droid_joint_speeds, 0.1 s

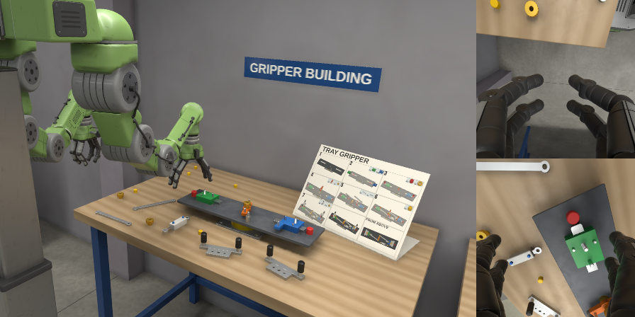R joints -19 26 20 65 123 144 165, 570 -23 984, -1 0 -100, 92 -38 -1, 126, tips 19 -75 146, 18 74 147, -18 74 147, -18 -74 146. L joints 30 -12 59 71 106 164 81, 428 400 1008, 0 0 -100, -100 -9 0, 30, tips 19 23 146, 18 -23 146, -18 -23 146, -18 23 147. Torso joints 817. Base. Camera -479 -898 1534, 80 51 -32, 55 -84 4

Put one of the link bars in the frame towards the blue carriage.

[0.01, -0.03, 0.02, 0.02, -0.01, 0.02, -0.03, 0.00, 0.000, 0.000, 0.000, 0.000, 0.000, 0.000, 0.000, 0.000, 0.000, 0.000, 0.000, 0.000, -0.02, -0.03, 0.03, 0.01, -0.02, 0.01, 0.00, 0.77, 0.000, 0.000, 0.000, 0.000, 0.000, 0.000, 0.000, 0.000, 0.000, 0.000, 0.000, 0.000, 0.000, -0.013, 0.061, 0.00]
